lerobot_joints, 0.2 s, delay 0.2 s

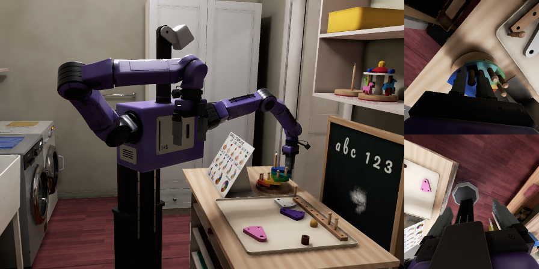R joints 151 47 61 114 -10 -114 95, 386 -175 1259, 0 0 -100, 0 -100 0, 94. L joints 127 56 -60 63 50 -64 107, 192 782 933, -1 -2 -100, 3 -100 2, 26. Torso joints 831. Base. Camera 1171 -948 1505, -67 71 -21, 72 69 3
{"right_j1.pos": 151.3, "right_j2.pos": 47.5, "right_j3.pos": 60.6, "right_j4.pos": 113.9, "right_j5.pos": -9.7, "right_j6.pos": -114.3, "right_j7.pos": 94.7, "right_grip.pos": 100, "left_j1.pos": 126.8, "left_j2.pos": 56.0, "left_j3.pos": -59.8, "left_j4.pos": 63.1, "left_j5.pos": 49.9, "left_j6.pos": -64.3, "left_j7.pos": 106.8, "left_grip.pos": 28, "t1.pos": 830.7, "forward.pos": 0.0, "left.pos": 0.0, "turn_left.pos": 0.0}

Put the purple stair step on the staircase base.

{"right_j1.pos": 151.3, "right_j2.pos": 47.4, "right_j3.pos": 60.6, "right_j4.pos": 113.8, "right_j5.pos": -9.6, "right_j6.pos": -114.5, "right_j7.pos": 94.7, "right_grip.pos": 100, "left_j1.pos": 119.5, "left_j2.pos": 53.4, "left_j3.pos": -61.2, "left_j4.pos": 63.1, "left_j5.pos": 60.8, "left_j6.pos": -67.5, "left_j7.pos": 103.8, "left_grip.pos": 28, "t1.pos": 829.6, "forward.pos": 0.0, "left.pos": 0.0, "turn_left.pos": 0.0}
